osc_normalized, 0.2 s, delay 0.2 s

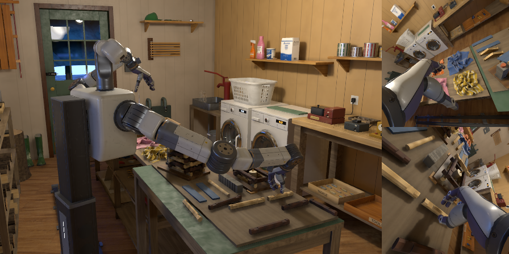R 624 -476 59, 22 -6 -97, 24 97 0, 29, tips 15 25 124, 24 68 126, 6 69 125, -10 40 66, -22 39 59. L 480 380 436, 0 0 -100, -100 0 0, 96, tips 15 12 123, 21 -106 124, 4 -106 125, -13 -107 122, -28 -104 102. Base. Camera -593 -1330 685, 62 75 -23, 77 -64 0

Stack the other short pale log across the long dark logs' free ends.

[-0.002, 0.003, -0.093, 0.018, 0.004, 0.000, 0.39, 0.000, 0.000, 0.000, 0.000, 0.000, 0.000, 0.000, 0.000, 0.000, 0.000, 0.000, 0.000, 0.000, 0.000, 0.000, 0.000, 0.000, 0.000, 0.000, 0.000, 0.000, -1.00, 0.000, 0.000, 0.000, 0.000, 0.000, 0.000, 0.000, 0.000, 0.000, 0.000, 0.000, 0.000, 0.000, 0.000, 0.000, 0.000, 0.000, 0.000]
